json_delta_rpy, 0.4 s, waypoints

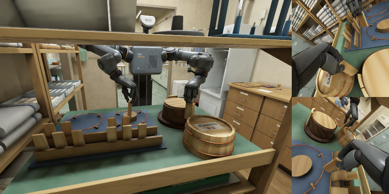R 577 -204 986, 1 3 -100, 39 92 3, 5, tips 17 36 123, 24 58 125, 6 57 125, -14 42 56. L 648 107 987, 3 -3 -100, -54 84 -4, 5, tips 17 -35 123, 24 -58 124, 6 -56 125, -13 -42 57. Base. Camera 1245 -278 1227, -92 22 -32, 23 97 1

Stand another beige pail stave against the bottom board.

{"right": {"position": {"x": -1.3, "y": 115.9, "z": -0.9}, "rotation": {"roll": -0.1, "pitch": 0.0, "yaw": 28.1}, "grip": 0.00, "thumb": {"thumb_x": 1.9, "thumb_y": 16.0, "thumb_z": -5.8}, "index": {"index_x": -1.0, "index_y": -7.7, "index_z": -3.1}, "middle": {"middle_x": 0.0, "middle_y": -8.0, "middle_z": -3.7}, "ring": {"ring_x": 0.2, "ring_y": -0.8, "ring_z": 0.6}}, "left": {"position": {"x": -18.4, "y": 84.7, "z": -1.0}, "rotation": {"roll": -0.2, "pitch": 0.4, "yaw": -29.5}, "grip": 0.00, "thumb": {"thumb_x": 2.1, "thumb_y": -14.6, "thumb_z": -5.3}, "index": {"index_x": -1.0, "index_y": 7.3, "index_z": -2.6}, "middle": {"middle_x": 0.0, "middle_y": 7.5, "middle_z": -3.7}, "ring": {"ring_x": 0.2, "ring_y": 0.5, "ring_z": 0.3}}, "base": {"forward": -0.1, "left": 0.0, "turn_left": 0.0}}
